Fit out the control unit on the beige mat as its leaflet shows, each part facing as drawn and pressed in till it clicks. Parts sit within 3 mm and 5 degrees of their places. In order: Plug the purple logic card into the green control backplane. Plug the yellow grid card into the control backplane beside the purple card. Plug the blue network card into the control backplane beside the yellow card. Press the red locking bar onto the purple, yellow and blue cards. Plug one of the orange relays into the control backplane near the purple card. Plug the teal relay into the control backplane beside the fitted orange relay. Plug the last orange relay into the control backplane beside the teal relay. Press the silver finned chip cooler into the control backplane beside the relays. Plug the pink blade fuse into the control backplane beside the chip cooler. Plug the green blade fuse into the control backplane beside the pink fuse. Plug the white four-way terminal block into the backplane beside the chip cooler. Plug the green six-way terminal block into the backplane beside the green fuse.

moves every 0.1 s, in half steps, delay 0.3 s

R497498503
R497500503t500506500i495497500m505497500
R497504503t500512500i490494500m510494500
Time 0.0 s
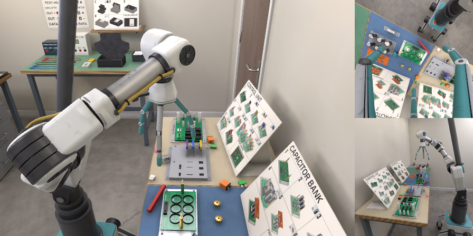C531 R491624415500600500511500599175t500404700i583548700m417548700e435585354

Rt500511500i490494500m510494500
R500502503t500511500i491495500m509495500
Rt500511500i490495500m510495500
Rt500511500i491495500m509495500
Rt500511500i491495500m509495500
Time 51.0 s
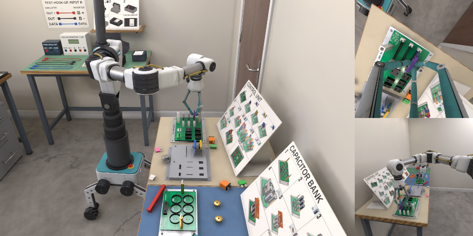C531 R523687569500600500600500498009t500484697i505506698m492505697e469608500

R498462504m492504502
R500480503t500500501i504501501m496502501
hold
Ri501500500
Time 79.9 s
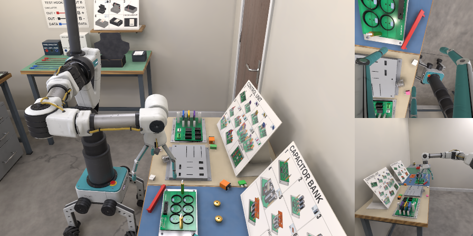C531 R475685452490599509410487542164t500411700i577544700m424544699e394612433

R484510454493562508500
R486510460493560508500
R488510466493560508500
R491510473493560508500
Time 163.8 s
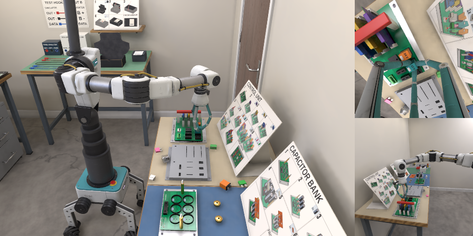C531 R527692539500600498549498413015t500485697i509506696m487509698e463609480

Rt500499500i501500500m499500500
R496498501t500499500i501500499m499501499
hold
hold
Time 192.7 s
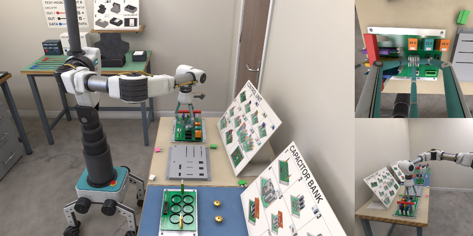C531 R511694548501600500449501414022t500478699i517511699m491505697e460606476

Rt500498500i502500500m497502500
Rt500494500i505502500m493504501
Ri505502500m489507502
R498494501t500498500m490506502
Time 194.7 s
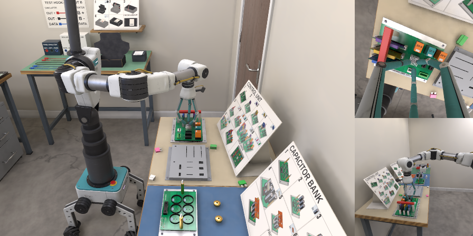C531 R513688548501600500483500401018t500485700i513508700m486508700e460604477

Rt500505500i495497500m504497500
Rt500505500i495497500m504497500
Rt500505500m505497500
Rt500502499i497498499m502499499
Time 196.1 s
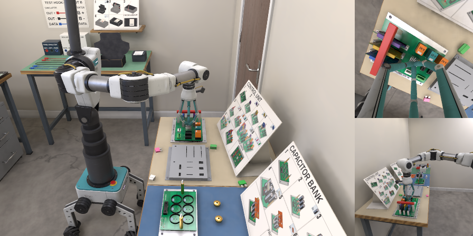C531 R514690548500600500496500400000t500495700i504503700m494503700e461606477

R500524503t500505498
R498528501498500501500t500508497i489493496m511494496
R498536501t500516494i480487491m520489491
Rt500522490i472483485m527484486
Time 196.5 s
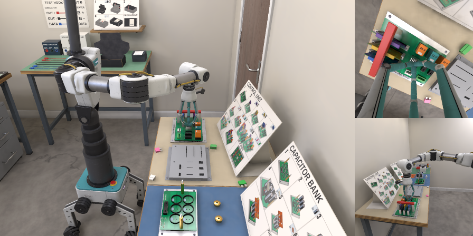C531 R514691548500600501496501400000t500495700i504503700m494503699e461607477

R498534501t500521491i473483486
hold
hold
R497504503e498498494
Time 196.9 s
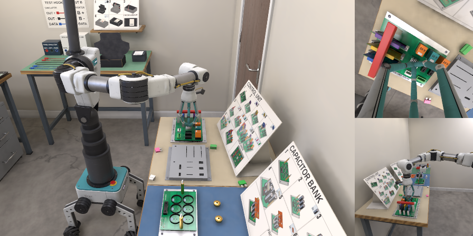C531 R514692548500600500496500400000t500497698i503504698m495503698e461607478

R497474503e495482494
R497432503e491460495
R496392501e487450493
R494384502t500509495i485490491m515491492e486446496
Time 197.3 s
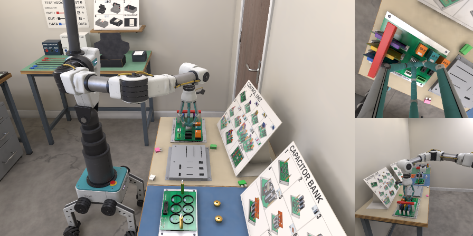C531 R514692548500600500496500400000t500497698i503503699m495503699e461607478

R496408501t500489499i506502498m495503498e492464499
R500442503t500476501i520510500m481511501e494480499
Rt500477502i521512502m480512502e497492500
hold
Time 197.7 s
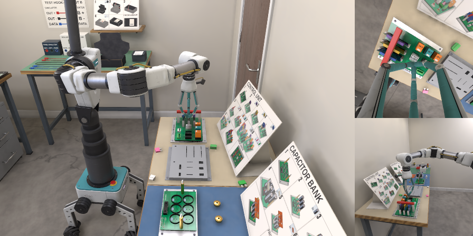C531 R514676548500600500496500400000t500495698i503503699m495502698e460600478

hold
Rm499501500
R498498501
B500504500
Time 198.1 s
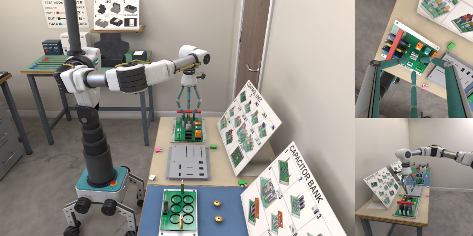C531 R514671548499600500496500400045t500471699i525514700m475514699e459597478

B500516500
B500532500
B500542500
B500539500
B500526500
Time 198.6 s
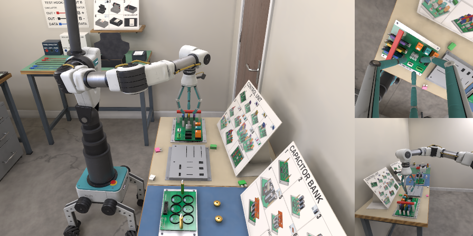C531 R514671550499600501496501400045t500471699i525514700m475514699e460597485

hold
hold
hold
hold
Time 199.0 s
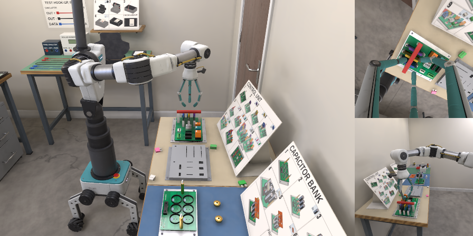C531 R516671570499600499496499400045t500470699i525514700m475514699e462597497

hold
hold
R487492500501488489500 B500500500
R473488483504476476500
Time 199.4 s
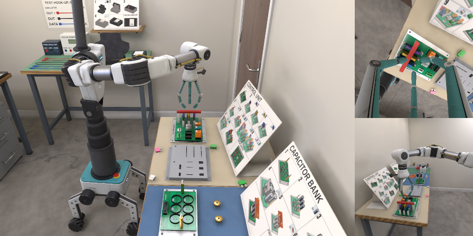C531 R515671564499600500496500400045t500471699i525514700m475514699e461597494

R445492444505466462500
R419502416506462457500
R404514403504462458500
R399522397503464462500
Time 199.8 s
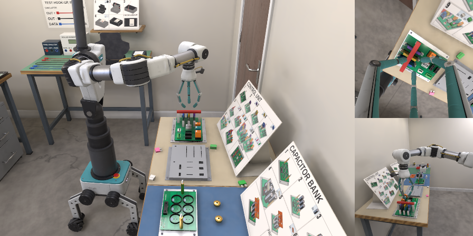C531 R514670563507600502504501400045t500470699i525514700m475514699e455596486

R399528397500468464500
R400534398496470467500
R401536400495472468500
R401542400495474468500
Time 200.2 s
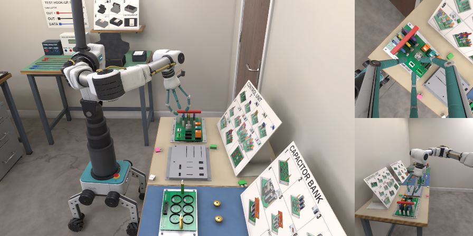C531 R500673546531595508526500403045t500470699i525514700m475514699e428603462

R405546402494474467500
R408550405492474465500
R415560407489472460500
R421570412488472456500e229546557
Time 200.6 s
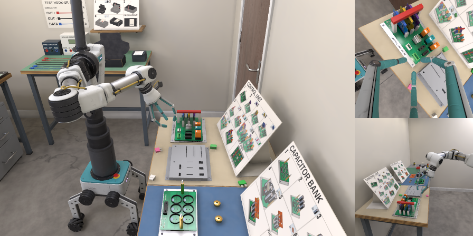C531 R486678531546588512539492408045t500470699i525514700m475514699e401611451

R441570430485472456500e285532565
R464560455484476459500e361512554
R484540480489484470500e430498531
R495522494
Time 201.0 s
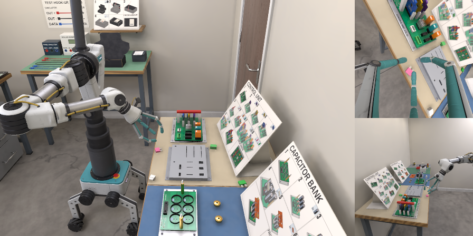C531 R472688515562576517551477417045t500470699i525514700m475514699e355621452

hold
hold
hold
hold
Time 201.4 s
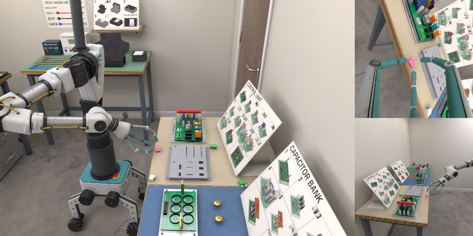C531 R468695509574564520553462425045t500470699i525514700m475514699e337623459

hold
hold
hold
R502498506
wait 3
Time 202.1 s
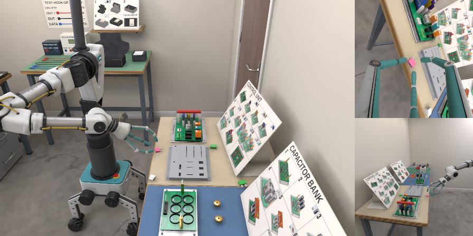C531 R468695509574564520553462425045t500470699i525514700m475514699e337623459

hold
R505504503
R514512504498498501500
R519516505
R522518505
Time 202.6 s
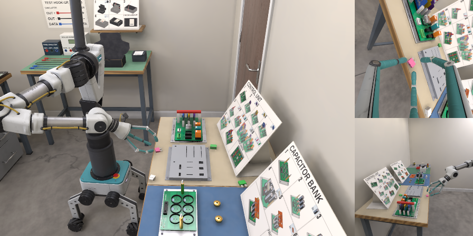C531 R469695509574564520553462425045t500470699i525514700m475514699e338623459

R522516508500498500500
R520516509
R515512509
R508508507t500503500i497498500m502499500
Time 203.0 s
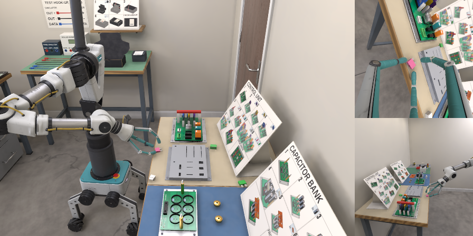C531 R472698509574565520554462425045t500470699i525514700m475514699e342623457

Rt500504501i495497500m504497500
Rt500504501
Rt500504500i495497500m504497500
Rt500505500i495497500m504498500
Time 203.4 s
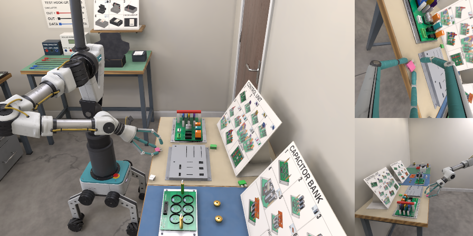C531 R474700510574564521555462426041t500474699i523513700m476514699e347624455

Rt500501500i495497500m500499500
Rt500499500i495497500m499500500
Ri495497500
Ri495497500
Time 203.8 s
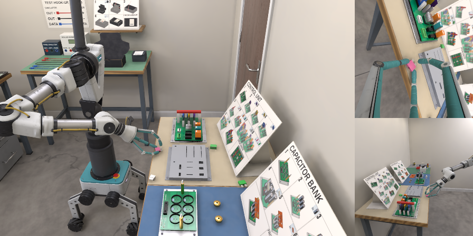C531 R475700510574564521555462426030t500479700i517510700m480513700e348624455

Ri495497500
Rt500502500i497498499m503497499
Rt500506498i494496496m508494497
Rt500510497i490494495m514491496
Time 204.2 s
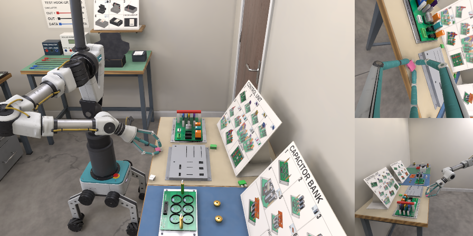C531 R475700510574564521555462426026t500478699i510506700m480513700e348624455

Ri493496497m511492497
Rt500504499i501501500m504493498
Ri505503502m499492499
hold
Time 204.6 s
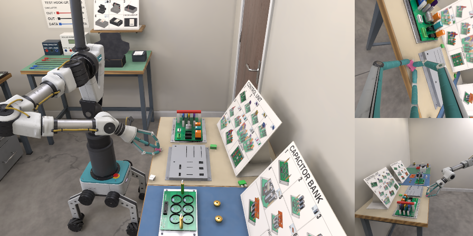C531 R475701510574564521555462426014t500480698i500500695m485514699e348624455

Rt500503499m503493498
Rt500503500
hold
hold
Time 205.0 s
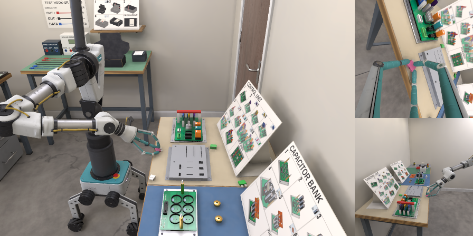C531 R475701510574564521555462426020t500480699i505503697m481512699e348624455

R501474504
R501450504504502502500
R504446499517510512500e488494504
R509458495532520523500m504495499
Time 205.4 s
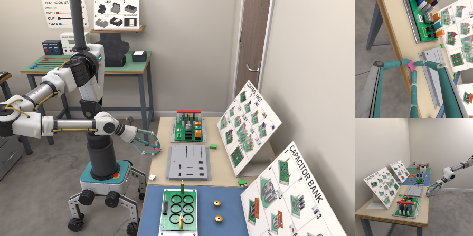C531 R475700510574564521555462426020t500479699i505503697m481512699e347624455

R519474485544528532500
R528478477549532538500
R535482467551534541500t500505498i499500500m505495498
R543482460550534542500t500506498i498499499m507494498
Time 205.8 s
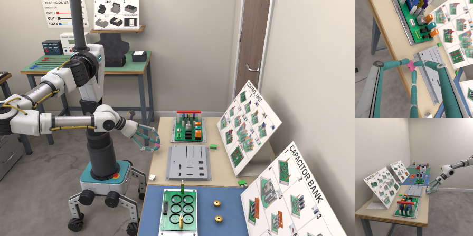C531 R475693509570568523552475418020t500479699i505503697m481512699e347623455

R551484451548536543500t500504499i499500500m505494499
R557484446545538543500i501500500
R562486443544538544500m504494498
R563490438541540547500m504494498
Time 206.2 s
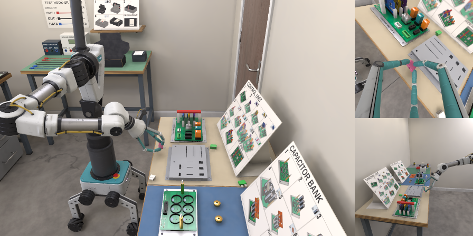C531 R482691502556576533532517407019t500480699i504502697m481513699e358621451

R565492437539540548500
R567494436537540549500
R567496436534540552500
R565498437532540552500
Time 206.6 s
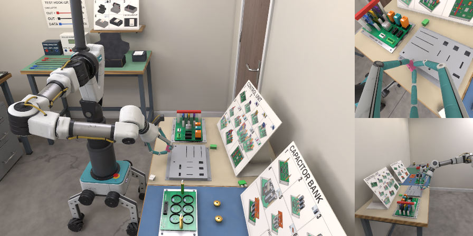C531 R492690492542580542502546411020t500479699i505502697m481512699e374619449

R562500440530542553500e623488512
R557504443528542554500
R554504449525542557500
R549508455522540556500
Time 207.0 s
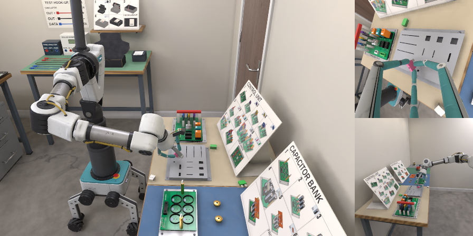C531 R501690482530582550471557424020t500479699i505502697m481512699e388618449

R539510463521540558500i499500500
R530510470520538556500i500500501
R519510482515534550500m503494499
R511510491510526541500
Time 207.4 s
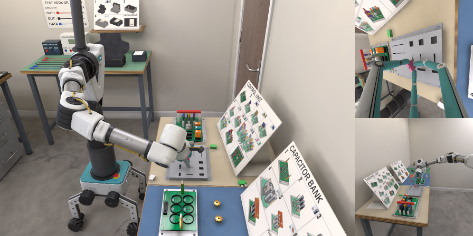C531 R510691474515580558435552444020t500479699i505502697m481512699e409617453

R503504497506516526500
hold
hold
hold
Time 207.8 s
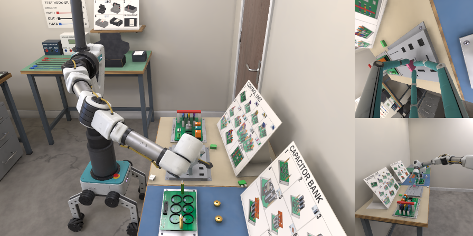C531 R513694470503577564413533464020t500479699i505503698m480512700e428621461

hold
Rm505495498
hold
hold
hold
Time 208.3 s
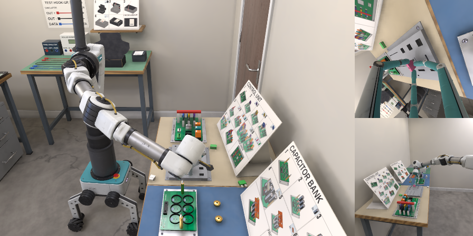C531 R513694470502577564412532465020t500479699i505503698m480512700e429621461

hold
hold
R495496504
R493496503
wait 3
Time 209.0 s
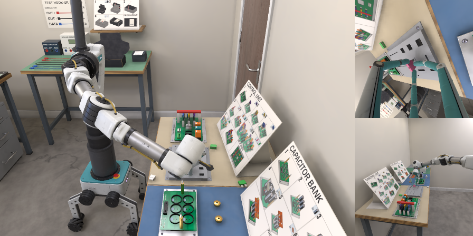C531 R513694470502577564412532465020t500479699i505503698m481512699e429621461

R498496504
hold
R498498504498500501500
R499502508497500503500
R499506508
R499506508
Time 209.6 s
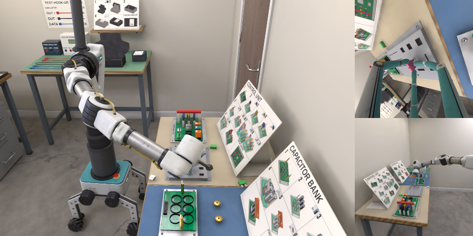C531 R512694470502577564412532465020t500479699i505503698m481512699e428621461

R497504503498500501500
R497502500
R497502500
R497504503
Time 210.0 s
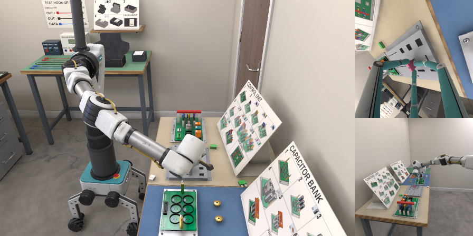C531 R512695471501577563412531464020t500479699i505503698m481512699e429621461

R497502505
R497500505
hold
hold
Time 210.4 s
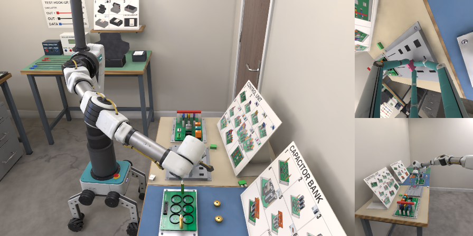C531 R512696470501578563412530464020t500479699i505503698m481512699e430622462

Rt500502499m502497499
R497498503t500501500m500499500
Rt500499500i501501500m499500500
Rt500498500i502501500m499501500
R497498505t500498500i503501500m498501500
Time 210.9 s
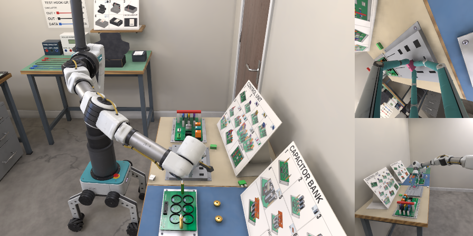C531 R512696471501578563412530464020t500479699i505503698m481512699e430622462

Rt500497500i503502500m498501500
Rt500492500i511507501m494503500
Ri517510501m494503500
R497488503t500497500m497501500
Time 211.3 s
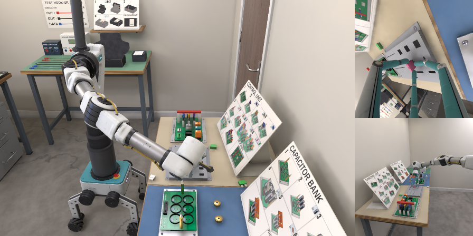C531 R512697471501578563412530464025t500477699i507504698m478513700e430622462

R497468503i515509502m500499500
R497452503496496495500i514508503
R495452504487486487500i511506502e484464490
R493460508477474478500t500504501i497498501m504498500
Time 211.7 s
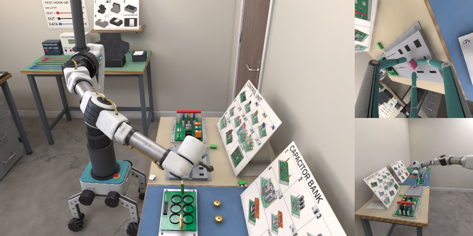C531 R513696471501578563412530464041t500469699i516509697m473516700e430622462

R492472512469464471500i489494500m505497500
R493476513465456466500t500505500m505497500
R490480513464454468500t500505500m504498500
R490484513462452469500t500505499i496498499m504498499
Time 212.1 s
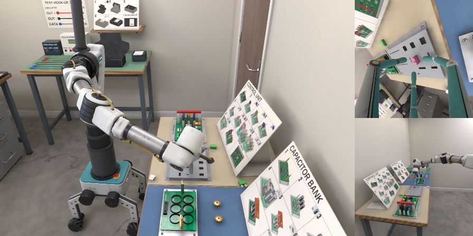C531 R512690471502581558416533456049t500471700i530517700m475515700e426616460

R491488515460450473500t500502500i499499500m501499500
R493490516460450476500m501500500
R491492515460450479500
R491496515459448481500e489476496
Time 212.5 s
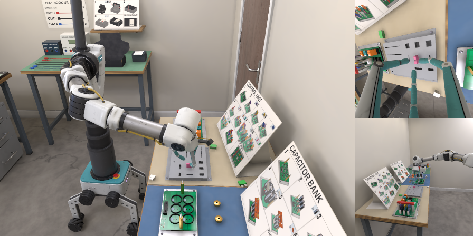C531 R511687471506592538441534426030t500479699i518511699m481511699e417609456

R491498515459448484500e492480499
R493502513462452487500e498482504
R496504511468458492500
R496504508475468495500
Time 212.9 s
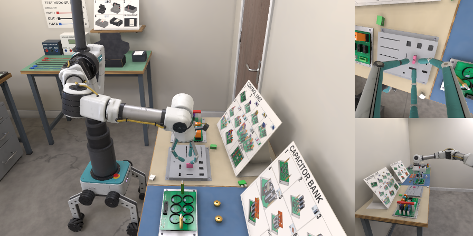C531 R510687472509598517471519406030t500478700i519511700m481511699e414605455

hold
hold
R498496501
hold
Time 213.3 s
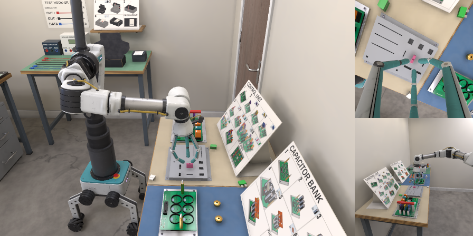C531 R510688472512599502493503400030t500478700i519511700m482511699e414603455

hold
hold
hold
hold
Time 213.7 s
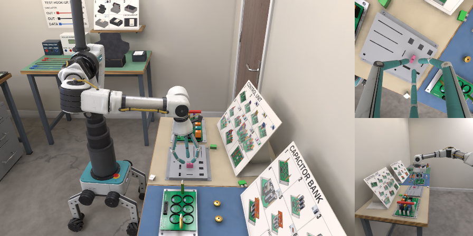C531 R510688472513599500496500400030t500478700i519511700m482511699e414603455

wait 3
R501512502
R503526503
R504538502
R504538502
R501528502
R500514503t500503500i497498500m502498500
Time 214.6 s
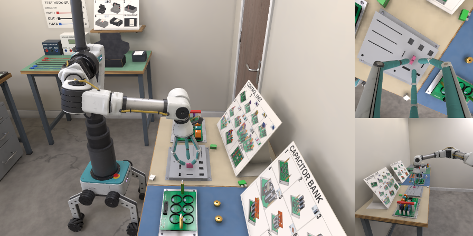C531 R511691472512599500496501400030t500478700i519511700m482511699e415604455

R498504501t500506500i495497500m504497500
Rt500506500i495497500
Rt500506500i495497500m504498500
Rt500506500i495497500m504498500
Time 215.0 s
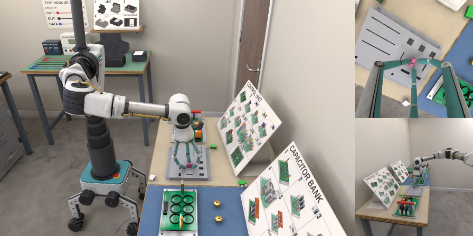C531 R511696472512599500496501400026t500480700i517509700m483510699e416605456

Rt500501500i495497500m504498500
Ri494497499m504498500
Ri494496499m504498500
Ri494496499m504497500
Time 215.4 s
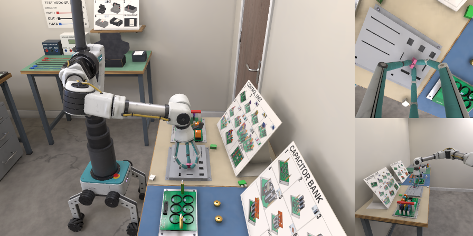C531 R511696472513599500496501400014t500487700i511506700m488507699e416605456

Rm504497500
Ri496497499m504497500
Rt500504499i498498499m501499499
Rt500510497i490494496m508495496
